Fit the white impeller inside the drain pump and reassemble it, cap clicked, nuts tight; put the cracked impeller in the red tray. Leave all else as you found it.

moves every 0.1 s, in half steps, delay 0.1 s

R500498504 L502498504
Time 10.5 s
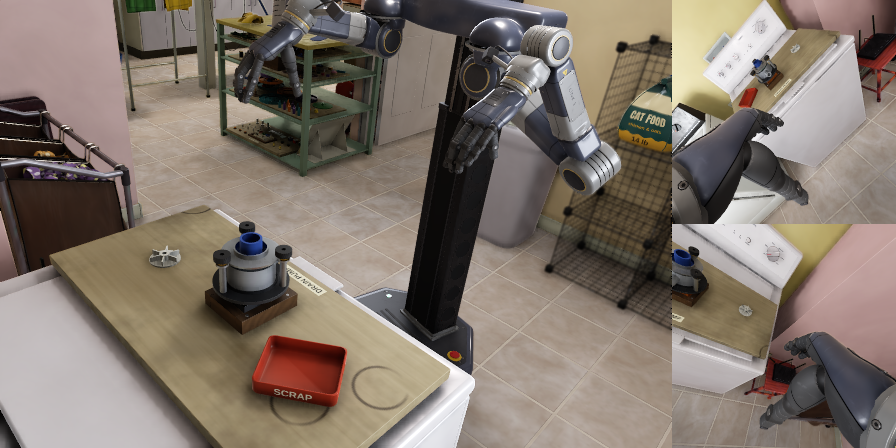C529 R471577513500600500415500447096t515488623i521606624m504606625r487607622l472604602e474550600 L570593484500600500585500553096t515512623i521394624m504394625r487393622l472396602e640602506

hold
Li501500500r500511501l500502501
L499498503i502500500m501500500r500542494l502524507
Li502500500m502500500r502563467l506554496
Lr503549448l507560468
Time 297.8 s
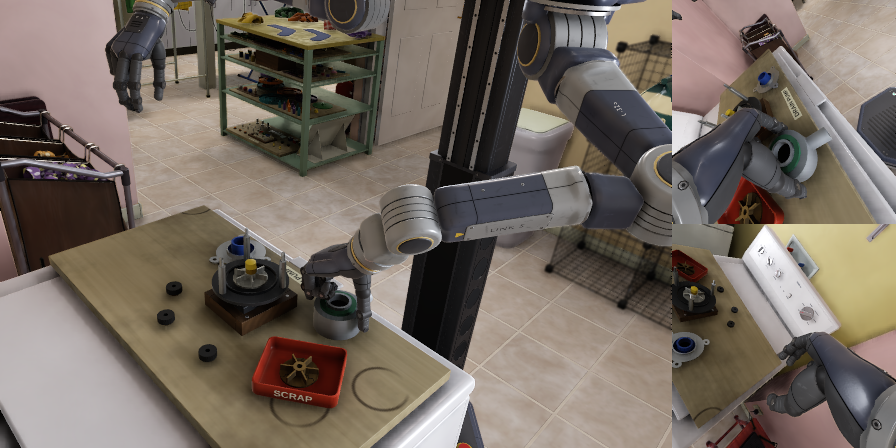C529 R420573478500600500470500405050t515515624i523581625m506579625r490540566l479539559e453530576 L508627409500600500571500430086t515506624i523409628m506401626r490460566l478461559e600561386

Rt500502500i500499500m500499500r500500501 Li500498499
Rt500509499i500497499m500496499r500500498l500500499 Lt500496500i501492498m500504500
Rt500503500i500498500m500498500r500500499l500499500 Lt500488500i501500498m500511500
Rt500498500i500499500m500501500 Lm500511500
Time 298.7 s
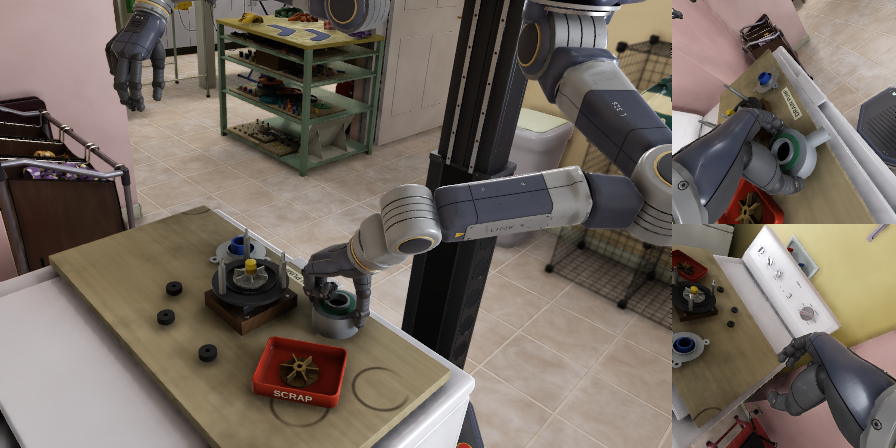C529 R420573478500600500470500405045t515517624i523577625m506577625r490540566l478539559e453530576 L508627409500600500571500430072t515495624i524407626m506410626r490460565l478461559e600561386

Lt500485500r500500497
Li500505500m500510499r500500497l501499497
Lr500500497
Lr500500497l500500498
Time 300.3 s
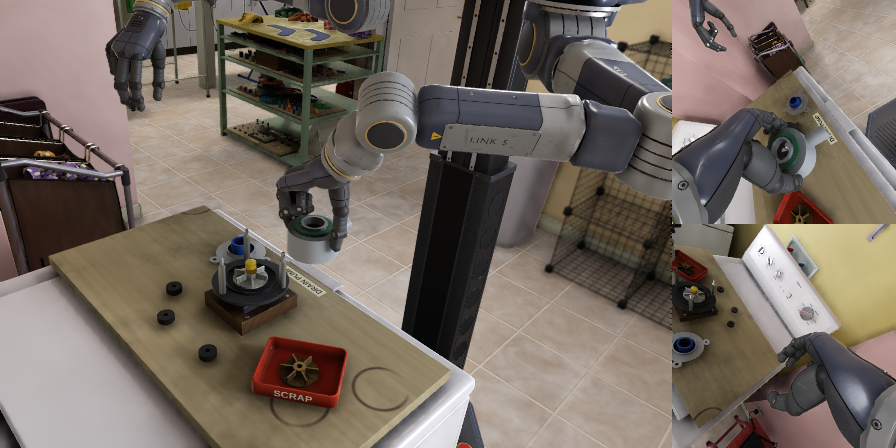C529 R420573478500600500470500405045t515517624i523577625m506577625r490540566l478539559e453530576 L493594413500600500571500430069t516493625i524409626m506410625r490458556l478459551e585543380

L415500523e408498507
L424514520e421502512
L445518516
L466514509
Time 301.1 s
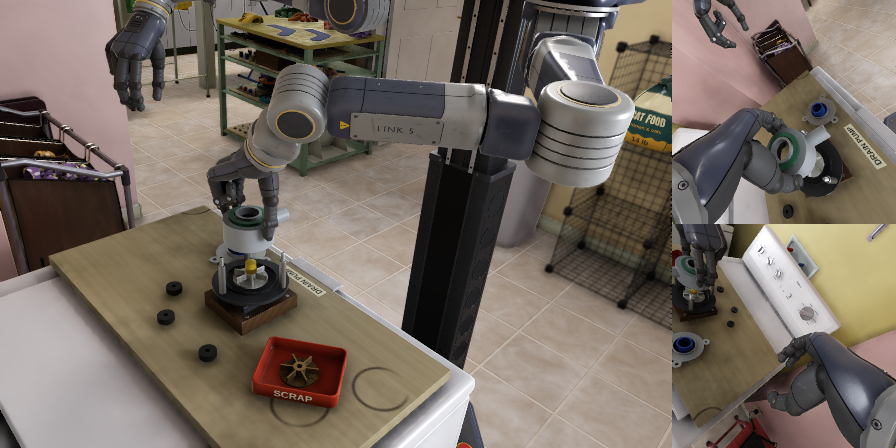C529 R420573478500600500470500405045t515517624i523577625m506577625r490540566l478539559e454530576 L474597418500600500571500430069t516493625i524409626m506410625r490458556l478459551e566543383

hold
hold
L503510497
L504524496
L506532497
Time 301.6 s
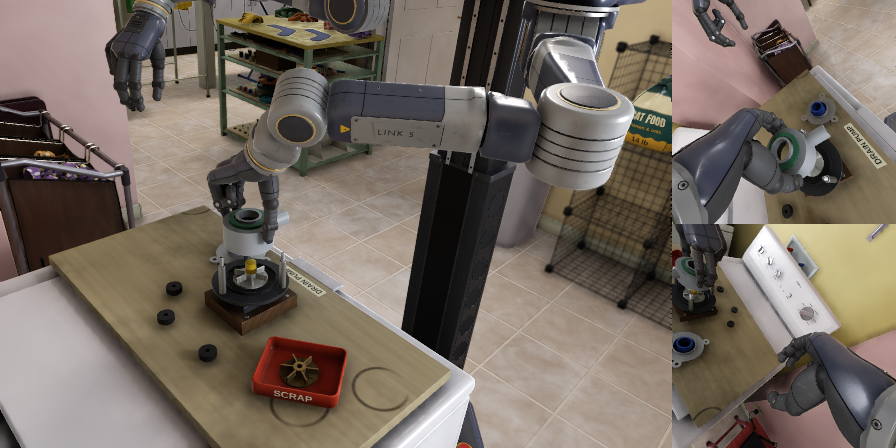C529 R420573478500600500470500405045t515517624i523577625m506577625r490540566l478539559e454530576 L474599417500600500571500430069t516493625i524409626m506410625r490458556l478459551e566545383

L504536499
L503540500
L501542501500502500500e494518506
L503536500
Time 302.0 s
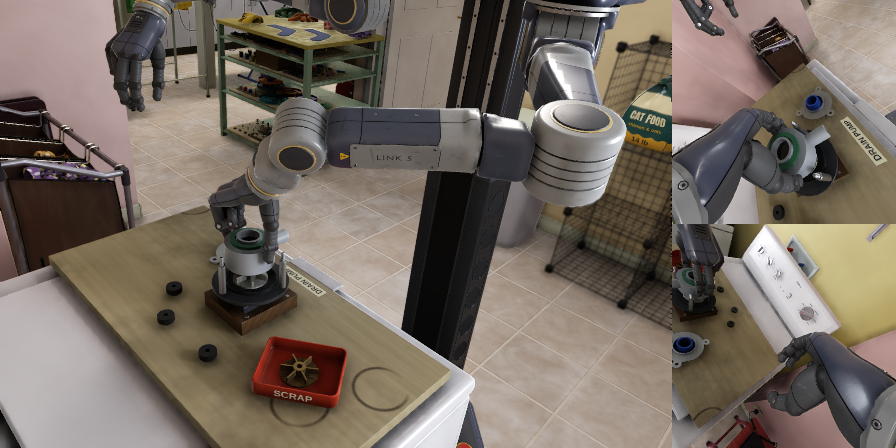C529 R420573478500600500470500405045t515517624i523577625m506577625r490540566l478539559e454530576 L474609417500600500571500429069t516493625i524409626m506410625r490458556l478459551e566550384

L503526500
L504514501
hold
hold
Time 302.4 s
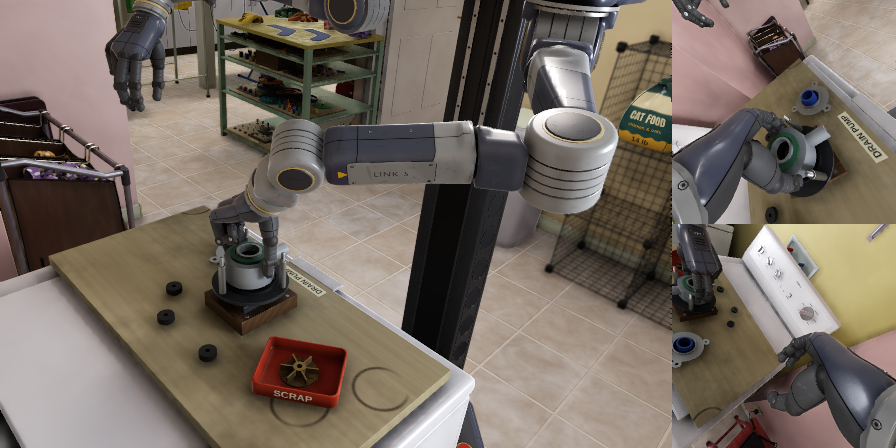C529 R420573478500600500470500405045t515517624i523577625m506577625r490540566l478539559e454530576 L474613417500600500571500429069t516493625i524409626m506410625r490458556l478459551e566552384

L503498500
hold
L501500499
L501502499
L503504500
L503506500
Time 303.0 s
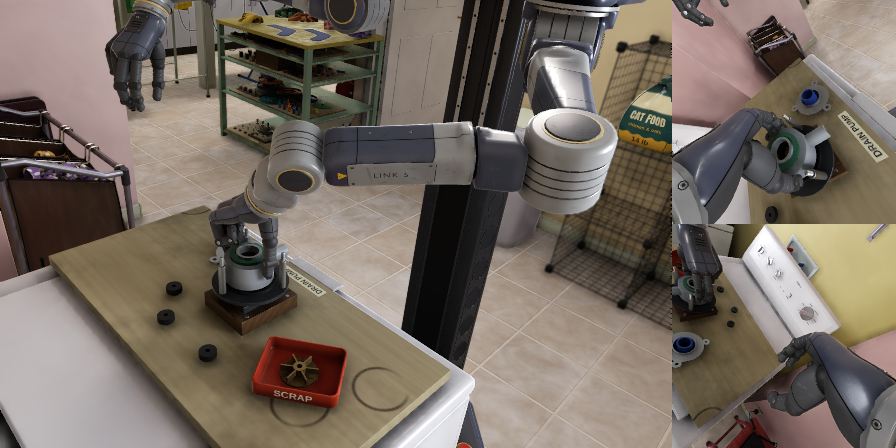C529 R420573478500600500470500405045t515517624i523577625m506577625r490540566l478539559e454530576 L474613417500600500571500429069t516493625i524409626m506410625r490458556l478459551e566553384

L503506500
L503506500
hold
hold
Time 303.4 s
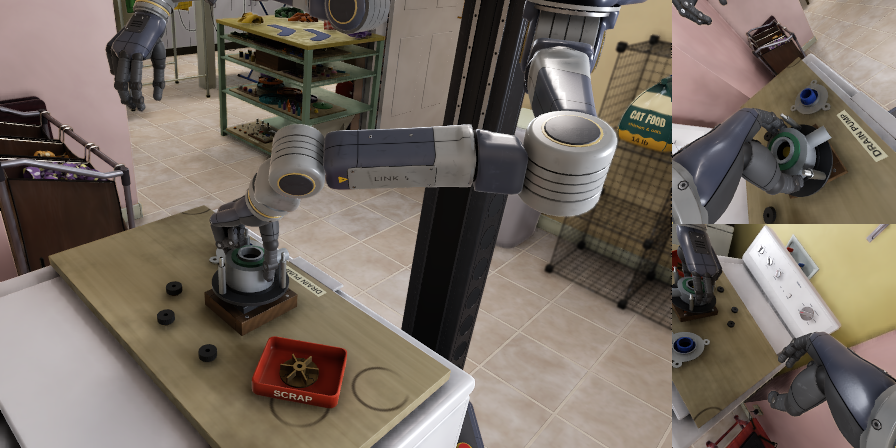C529 R420573478500600500470500405045t515517624i523577625m506577625r490540566l478539559e453530576 L474614417500600500571500429069t516494624i524410626m506410625r490458556l478459551e566553385

hold
L501504499
L501504496t498485500i499503501m500509500r500499499
L504502496
L504504499
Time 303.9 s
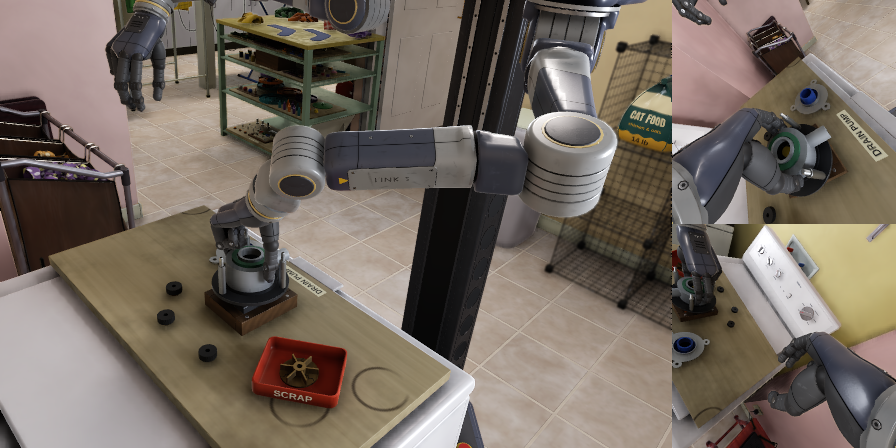C529 R420573478500600500470500405045t515517624i523577625m506577625r490540566l478539559e453530576 L474614417500600500570500429069t516493625i524409626m506410625r490457556l478459551e566553385

L504504501
L504502504
L501502504
hold
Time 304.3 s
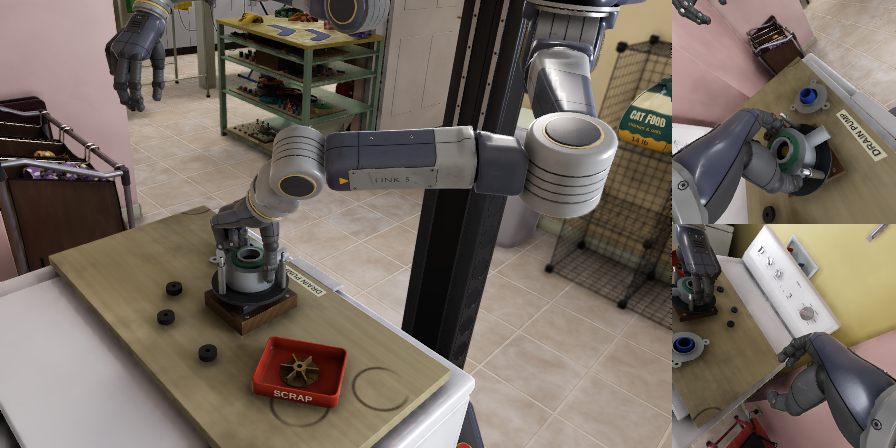C529 R420573478500600500470500405045t515517624i523577625m506577625r490540566l478539559e453530576 L474614417500600500571500429069t514493625i523409626m506410625r490457556l478459551e566553385

L499502501t501486499i500503500
L497502500
L499502499
L500502497
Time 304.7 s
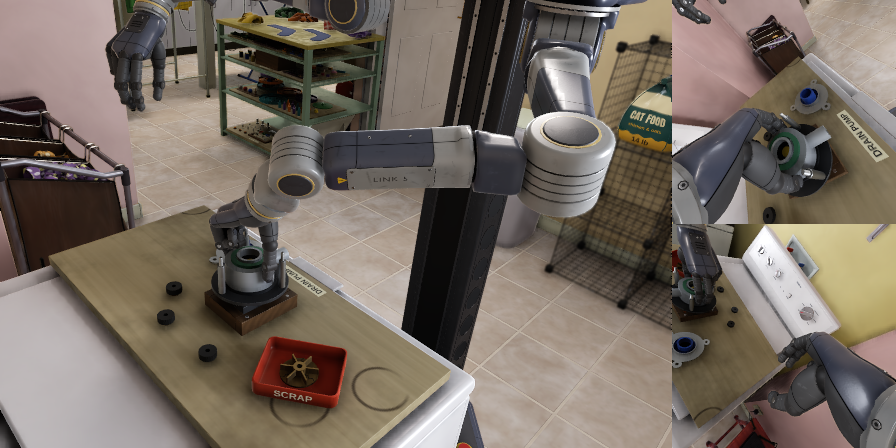C529 R420573478500600500470500405045t515517624i523577625m506577625r490540566l478539559e453530576 L474614417500600500571500429069t515494624i524410626m506410625r490457556l478459551e565554385

L501502496
L504502496
hold
L503502500
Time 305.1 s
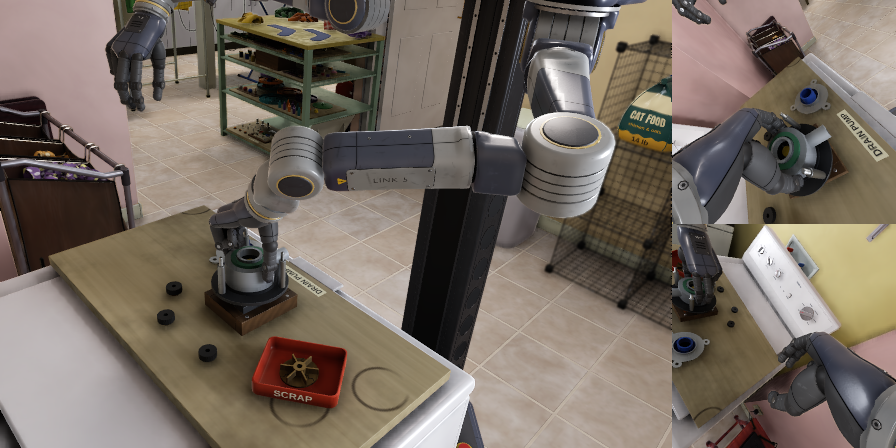C529 R420573478500600500470500405045t515517624i523577625m506577625r490540566l478539559e453530576 L474614417500600500570500429069t516493624i524409626m506410625r490457556l478459551e566554385

hold
hold
L503498500
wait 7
Lt499490500i499502500m500507500
Lt500497500i500501500m500502500
Lt500501500i500499500m500499500
Lt500502500i500498500m500498500
Lt500503500i500496500m500497500
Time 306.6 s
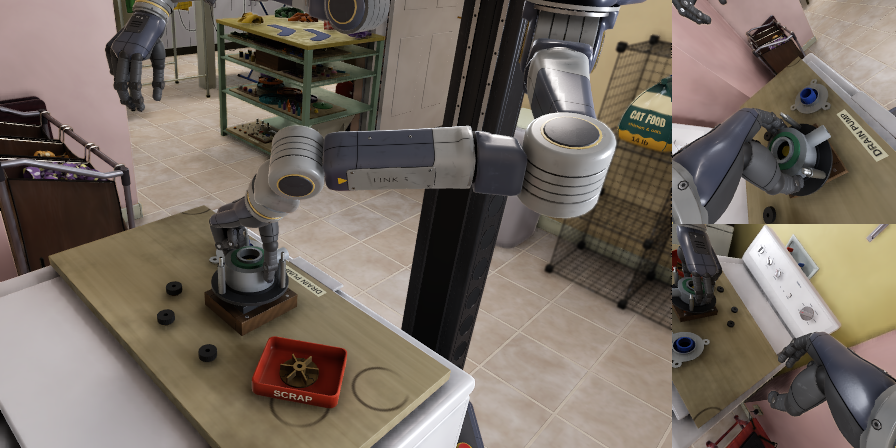C529 R420573478500600500470500405045t515517624i523577625m506577625r490540566l478539559e454530576 L474614416500600500571500429074t516496624i524406626m506407626r490457556l478459551e566554385

Lt500504500i500496500m500496500
Lt500505500i500499500m500498500r500501501l500500501
Lt499505500m500499500r500502504l500501504
L504494501t499503500l500501503
L504482501r500501506l501502505
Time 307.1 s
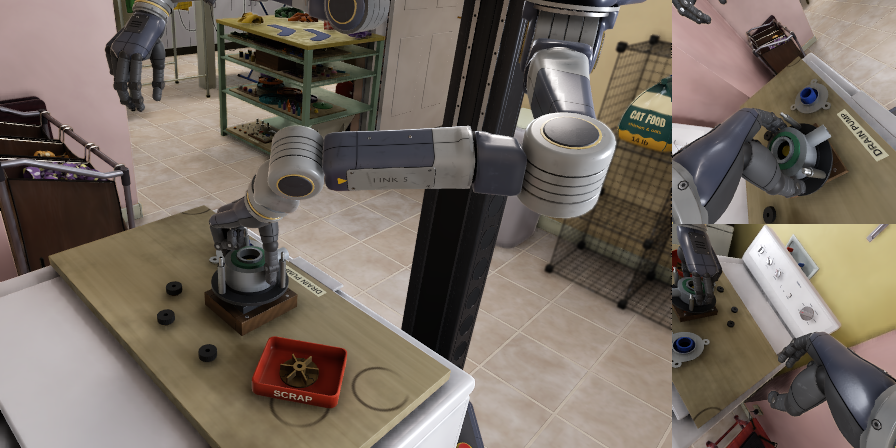C529 R420573478500600500470500405045t515517624i523577625m506577625r490540566l478539559e454530576 L474614417500600500571500429082t515502624i524405626m506405626r490459559l478459554e566553385

L503468500r500501505l501500503
L503458500r500500504l500499503
L501456507500498500500i500500499r500500502l500500502
L496462527500494500500r500500502e492474497
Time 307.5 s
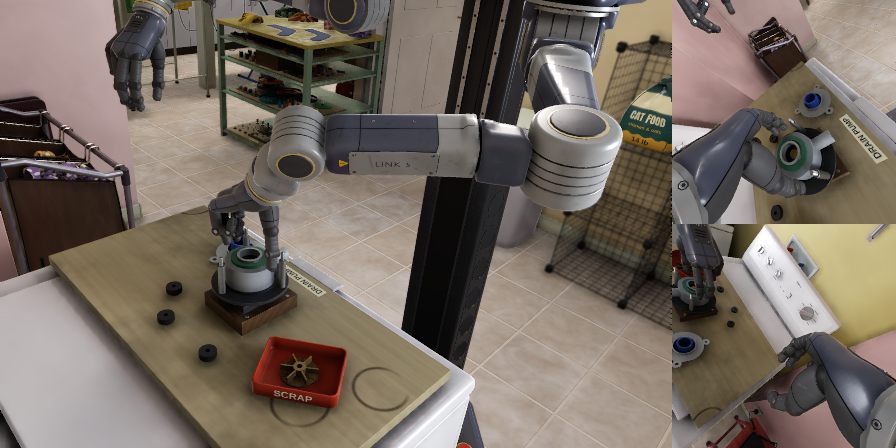C529 R420573478500600500470500405045t515517624i523577625m506577625r490540566l478539559e454530576 L474606417500600500571500430082t515502624i524406626m506405626r490459564l478460558e566550384

L489476551500488500500e483474500
L482504575500482500500i500499500l501500501e472484506
L479530589500480500500r500500501e459494513
L478544593500480500500l500501501e449502520
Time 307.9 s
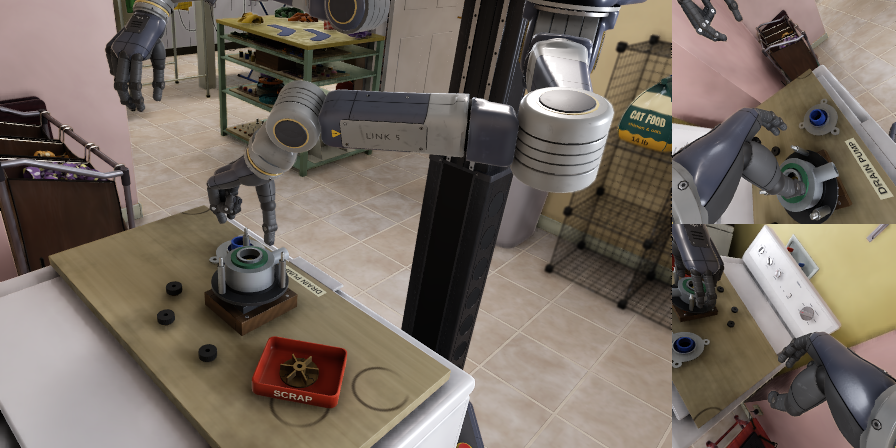C529 R420573478500600500470500405045t515517624i523577625m506577625r490540566l478539559e454530576 L469606432500600500579500439082t515502624i524405625m506405626r490460566l479460559e560546385

L479550589500480500500l500501501e445504524
L483554579501480501500e448508527
L485552567501482501500e451514530
L490544547501486501500
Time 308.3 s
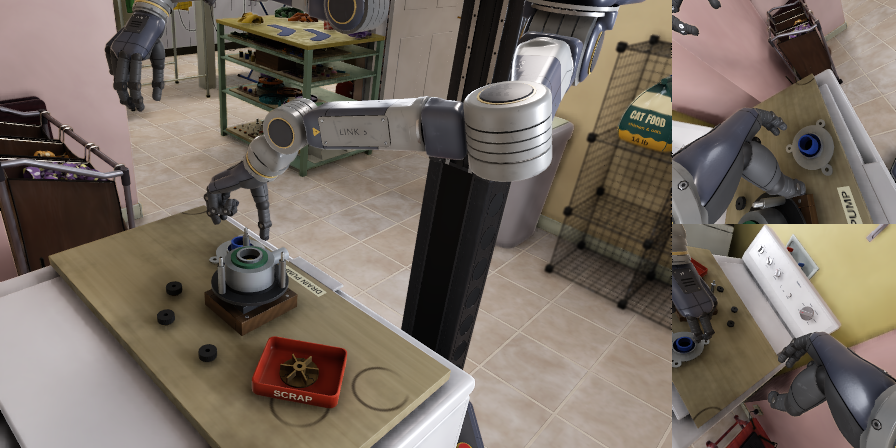C529 R420573478500600500470500405045t515517624i523577625m506577625r490540566l478539559e454530576 L465618450500600500587500451082t515502624i524405625m506405626r490460566l479461560e548547391

L497532525499492501500
L501516510499496501500
hold
hold
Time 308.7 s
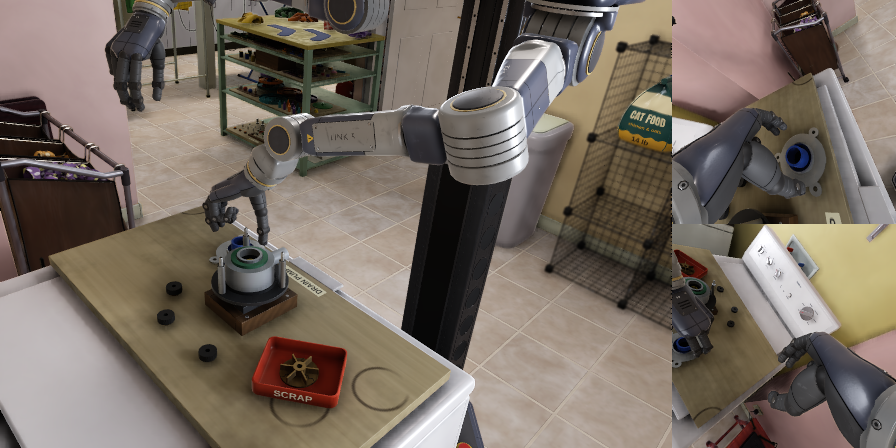C529 R420573478500600500470500405045t515517624i523577625m506577625r490540566l478539559e453530576 L464623453500600499589500454082t515502624i524405625m506405626r490460566l479461560e545550393

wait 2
L503500500t500499500i500501500
L504510501t500491500i500510500m500509500
L504522501t500488500i500512500m500511500
L504524501t500489500i500512500m500511500
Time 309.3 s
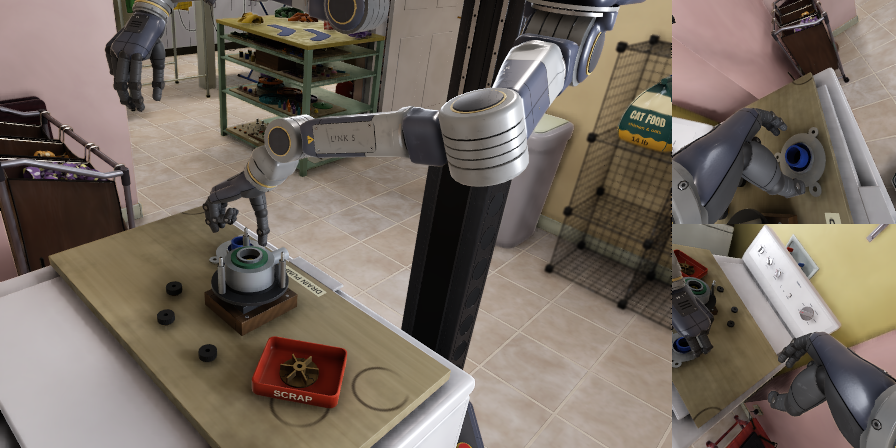C529 R420573478500600500470500405045t515517624i523577625m506577625r490540566l478539559e454530576 L464624453500600499589500454071t515497625i524411625m506410626r490460566l479461560e545551394

L504520499t500489500i500512500m500512500
L504512499t500490500i500512500m500512500
Lt500490500i500512500m500513500
Lt500491500i500511500m500512500
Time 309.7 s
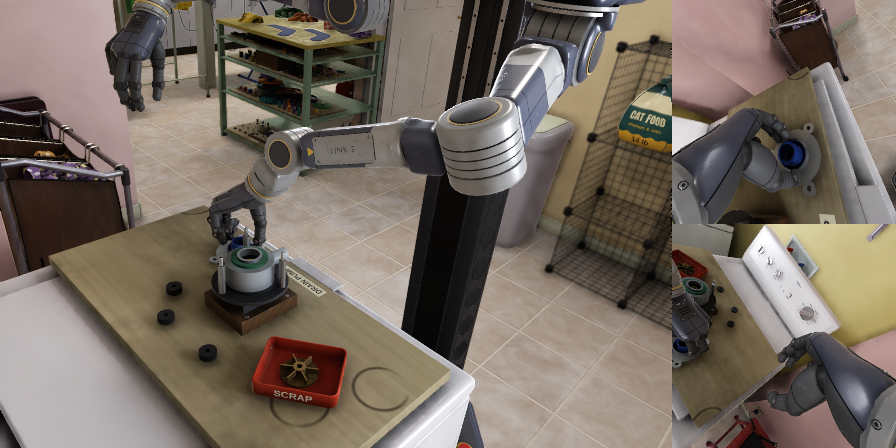C529 R420573478500600500470500405045t515517624i523577625m506577625r490540566l478539559e453530576 L464628453500600499589500454042t515483625i524427625m506426626r490460566l479461560e545553394

Lt500490500i500505500m500506500
Lt500501500i500501500m500501499
Lt501496499i499502499m500502498r500500499l500500499
Lt501490497i499506498m500505497r500500497l501500497
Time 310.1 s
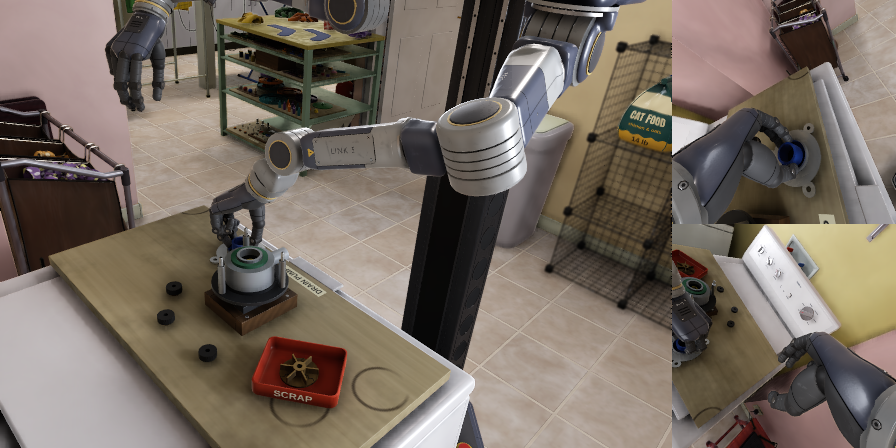C529 R420573478500600500470500405045t515517624i523577625m506577625r490540566l478539559e453530576 L464628453500600499589500454030t515478625i524433626m506433625r490460566l479461560e545553394

Lt501487497i499507498m500506498
Lt501488497r500500497l501499497
Lt501486497i499509498m500508498r500500497l501499497
Lr500500497
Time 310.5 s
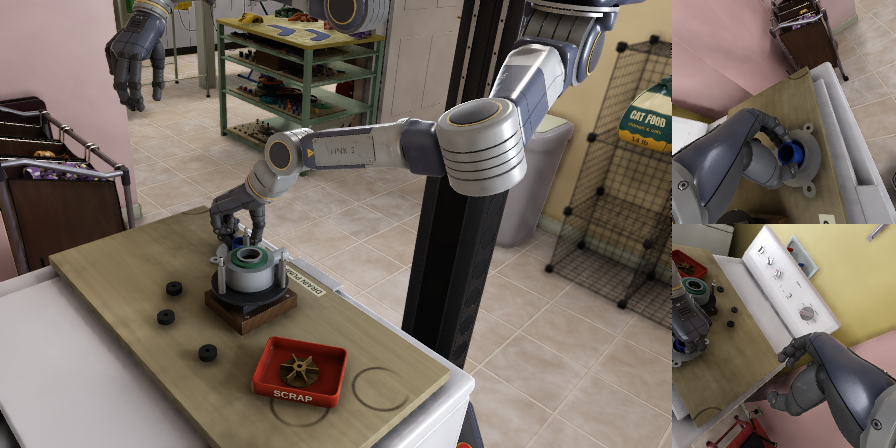C529 R420573478500600500470500405045t515517624i523577625m506577625r490540566l478539559e454530576 L464628453500600499589500454027t515476624i524434625m507434625r490460562l479460556e545553394

Lr500500497l500500498
hold
Lt501485496m499507498r500499497l500500498
hold
hold
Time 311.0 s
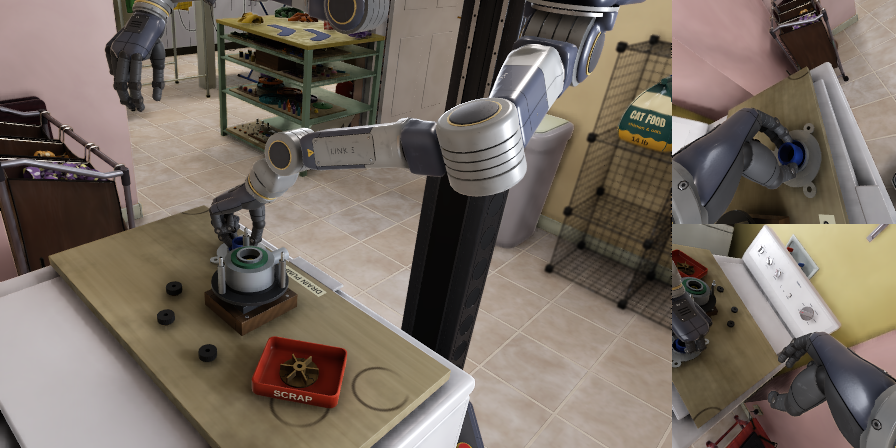C529 R420573478500600500470500405045t515517624i523577625m506577625r490540566l478539559e454530576 L464628453500600499589500454027t515476624i524434625m506435625r491459558l479460553e545553394

Lr499499498l500499499
L503494500
L503480500e497484497
L503458500500498500500r500498499l500499499e499472493
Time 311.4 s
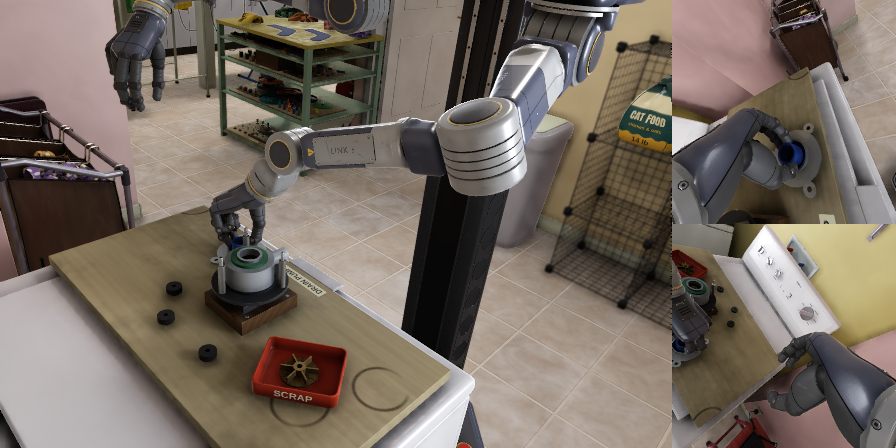C529 R420573478500600500470500405045t515517624i523577625m506577625r490540566l478539559e454530576 L464627453500600500589500454026t515476624i524434625m506435625r490458556l478459552e545552394

L504434496500494500500e503462489
L506414491500494500500e510456484
L508404480500494500500e515448482
L511406469500492500500e524446479
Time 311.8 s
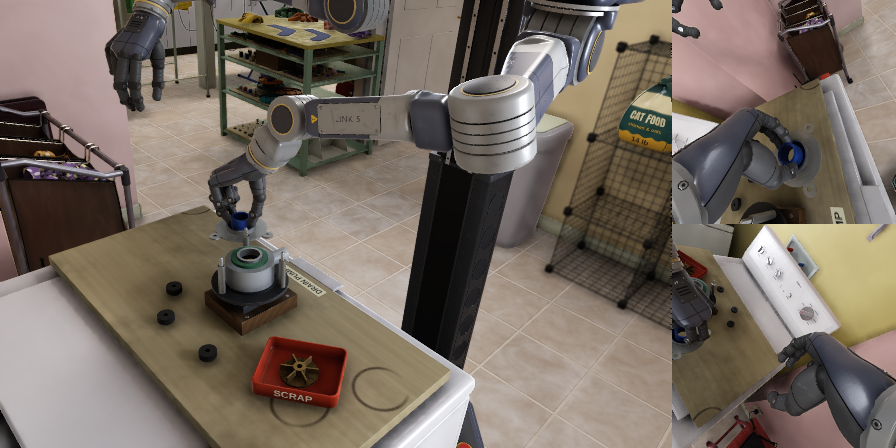C529 R420573478500600500470500405045t515517624i523577625m506577625r490540566l478539559e454530576 L464609451500600500591500458026t515476624i524434625m506435625r490457556l478458551e548542390

L515416450500492500500e534452477
L521430433500492500500
L525456418501492499500
L526482408501492499500
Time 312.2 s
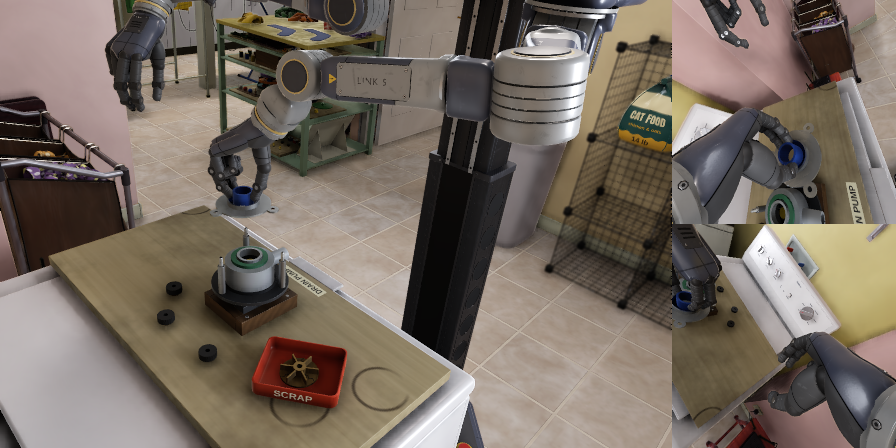C529 R420573478500600500470500405045t515517624i523577625m506577625r490540566l478539559e453531576 L468595437500600500593500464026t515476624i524434625m506435625r490457556l478458551e558535385

L525504409500494500500e559510480
L524518419500494500500e547514487
L518520442500494500500e532518493
L513516465e521514496
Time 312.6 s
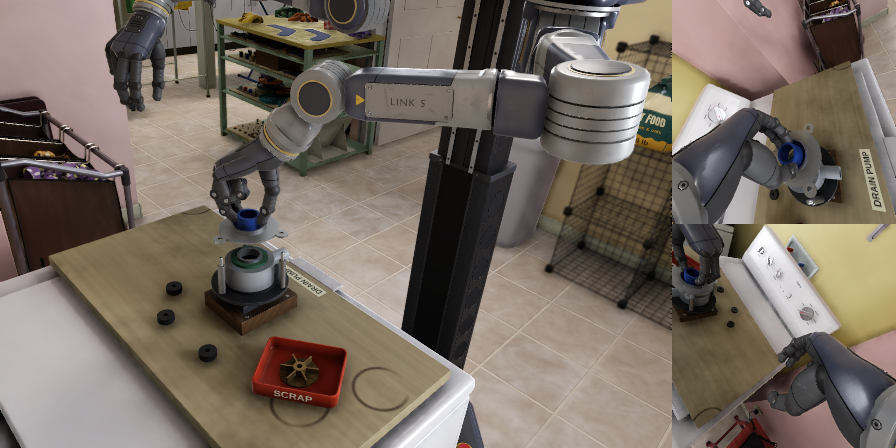C529 R420573478500600500470500405045t515517624i523577625m506577625r490540566l478539559e454530576 L473598419500600500595500469026t515476624i524434625m506435625r490457556l478458551e569538381

L507506482
hold
hold
hold
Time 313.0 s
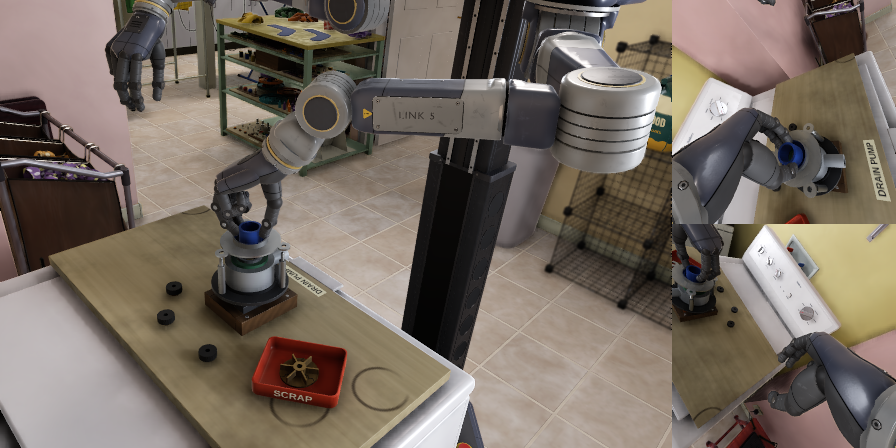C529 R420573478500600500470500405045t515517624i523577625m506577625r490540566l478539559e454530576 L473599417500600500595500469026t515476624i524434625m506435625r490457556l478458551e571539381

hold
L501502501t500486497
L500506500
L499508499500502500500
L500508500
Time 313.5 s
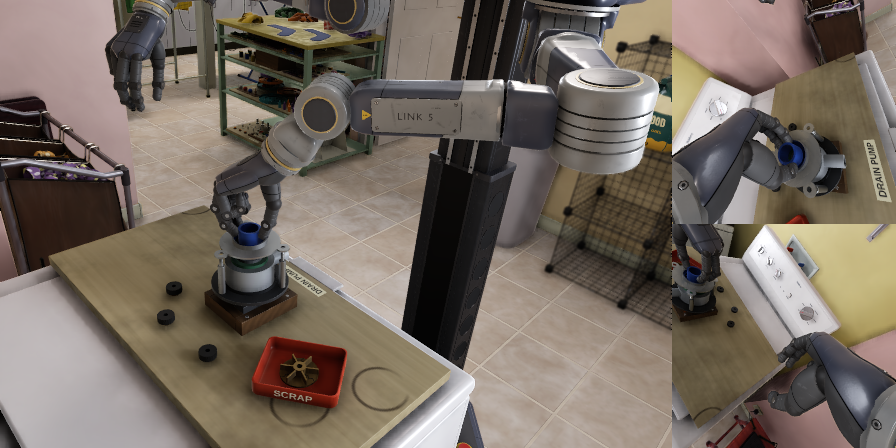C529 R420573478500600500470500405045t515517624i523577625m506577625r490540566l478539559e454530576 L473600417500600500595500469027t515476624i524435625m506435625r490457556l478458551e570540381

L501510501
L504510501
L504510501
L504508501
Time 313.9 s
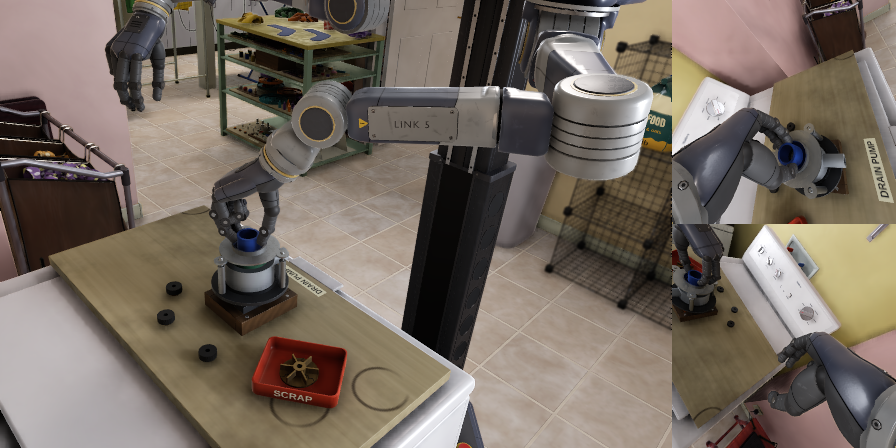C529 R420573478500600500470500405045t515517624i523577625m506577625r490540566l478539559e454530576 L473603417500600500595500468027t514476624i524435625m506435625r490457556l478458551e570541381

L503506500
L504504501
L504502501
hold
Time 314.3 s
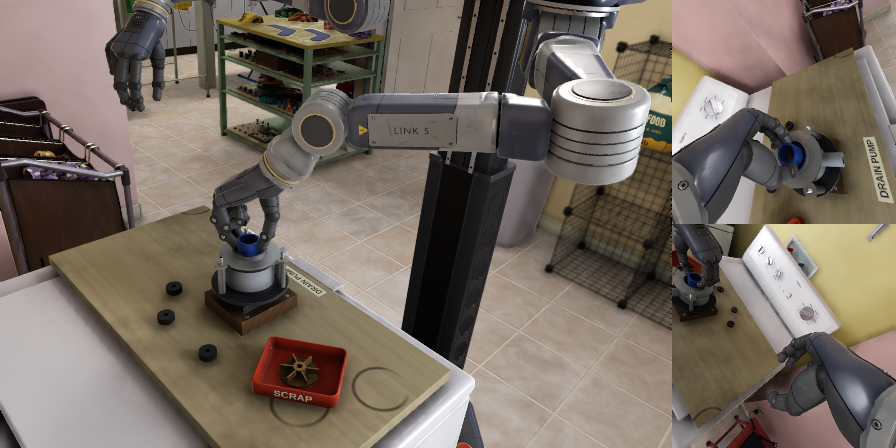C529 R420573478500600500470500405045t515517624i523577625m506577625r490540566l478539559e454530576 L473604417500600500595500468027t514476624i524435625m506435625r490457556l478458551e570542381

hold
L503502500t501492499i499504499m500504499
Lt500501500i500501500m500501500
Lt500501500i500498500m500498500
Lt500502500i500497500m500497500
Lt500503500i500496500m500496500
Lt500507500i500491500m500490500r500501502l500501501
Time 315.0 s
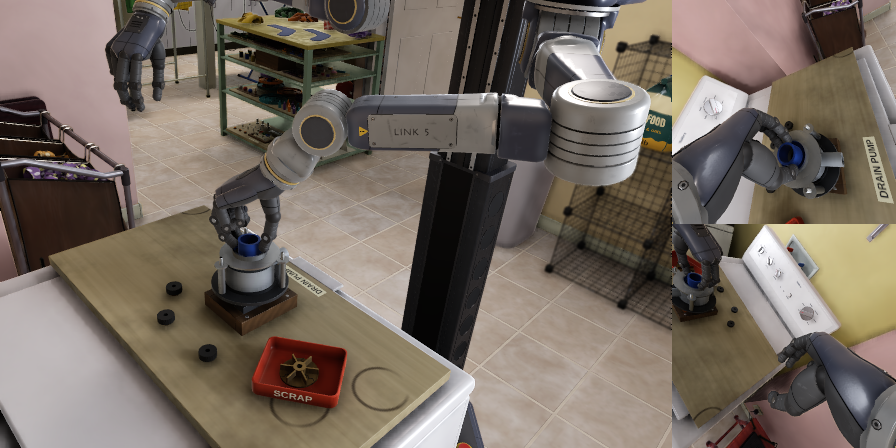C529 R420573478500600500470500405045t515517624i523577625m506577625r490540566l478539559e454530576 L473605417500600500595500468032t514480624i524432625m506433625r490457556l478458551e570542381

Lt500505500i500488500m500488500r500504504l501502505
Lt501502500m500489500r500501505l500501504
Li500498500m500496500r500501503l500501502
Lm500501500r500499504l501501504
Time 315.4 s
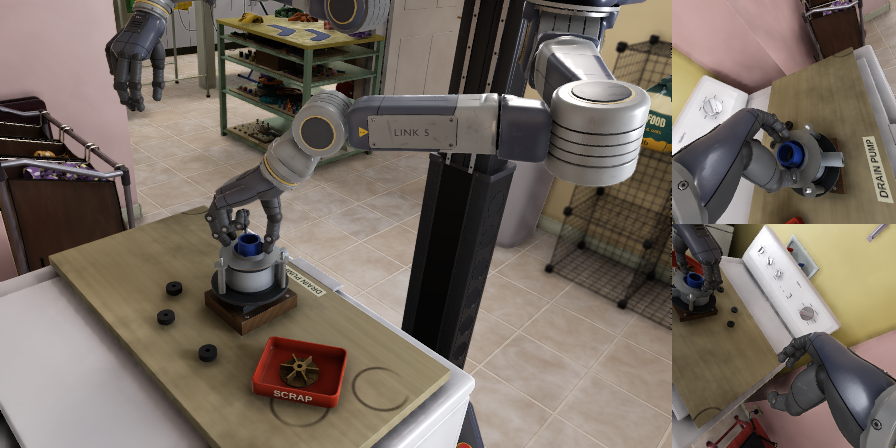C529 R420573478500600500470500405045t515517624i523577625m506577625r490540566l478539559e454530576 L473605417500600500595500468049t515484624i524421625m506420625r490459561l478460555e570542381

L504488501l501501504
L504474501r500499503
L493464496500496500500r500500502e492478500
L473460487500490500500l500500501e473472504
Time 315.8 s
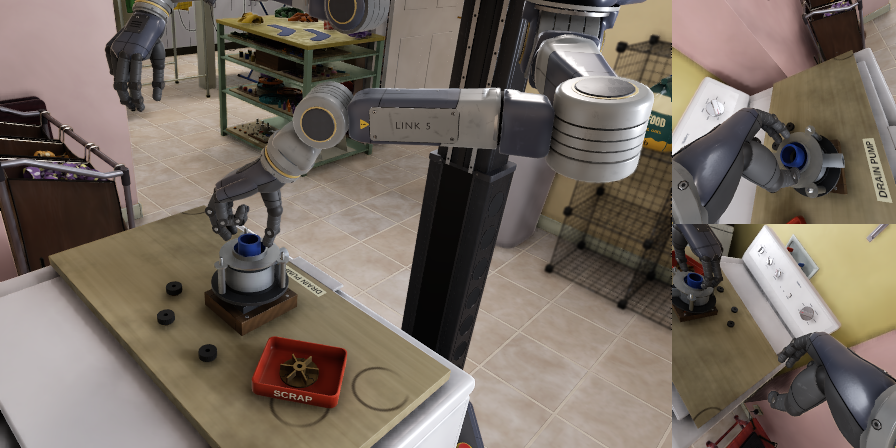C529 R420573478500600500470500405045t515517624i523577625m506577625r490540566l478539559e454530576 L472600417500600500595500469047t515484624i524423625m506422625r490458564l479461559e570540381

L449470478500486500500r500501501e456480510
L428490468500482500500e441496517
L418516464499478501500r500501501e434512524
L422538465499478501500e435522529
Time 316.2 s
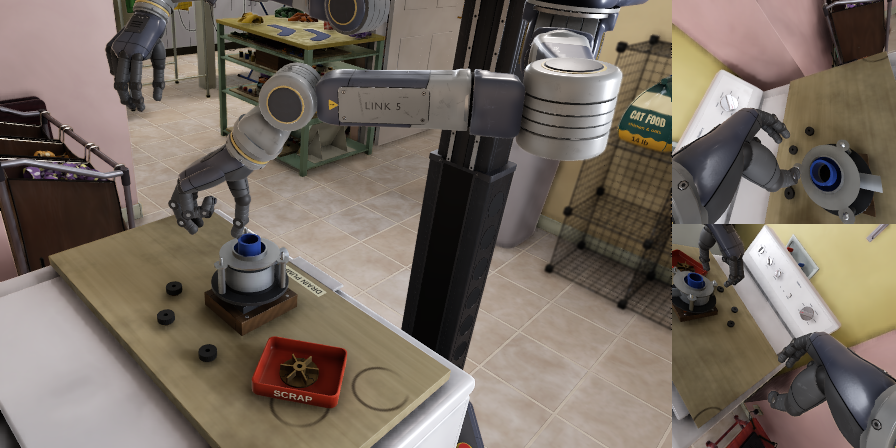C529 R420573478500600500470500405045t515517624i523577625m506577625r490540566l478539559e453530576 L457598410500600500598500482047t515484624i524423625m506422625r490459566l479461559e558538385

L436560471499478501500e442528530
L453578479499478501500e453540530
L469586486499478501500e459546530
L482588490499480501500e470542527
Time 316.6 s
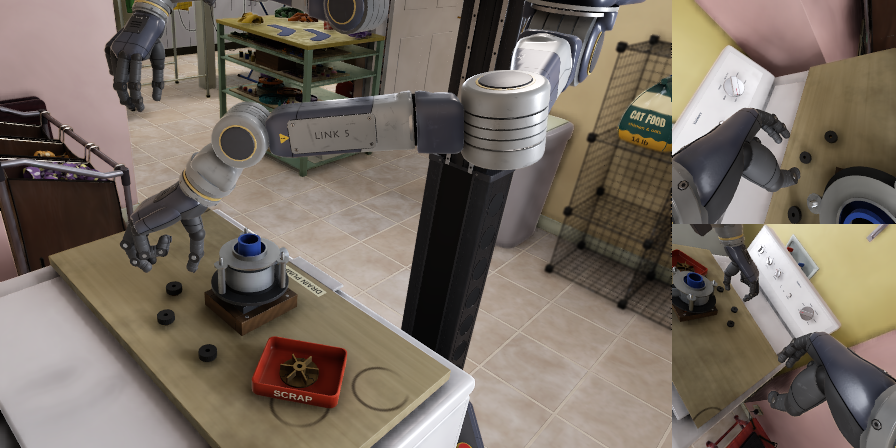C529 R420573478500600500470500405045t515517624i523577625m506577625r490540566l478539559e454530576 L445614405501600500600499499047t515484624i524423625m506422625r490460566l479461559e547546391

L491574494499484501500e479534521
L500554497499488501500e489522514
L503530500
L503510500500498500500
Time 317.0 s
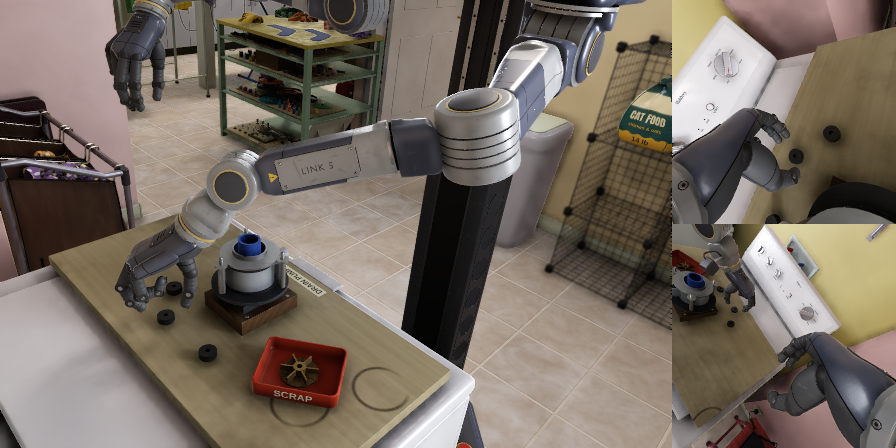C529 R420573478500600500470500405045t515517624i523577625m506577625r490540566l478539559e454530576 L443626404500600500600500508047t515484624i524423625m506422625r490460566l479461559e544551395

hold
hold
hold
L504510501t500492500i500508500m500508500
L504520501t500488500i500512500m500512500
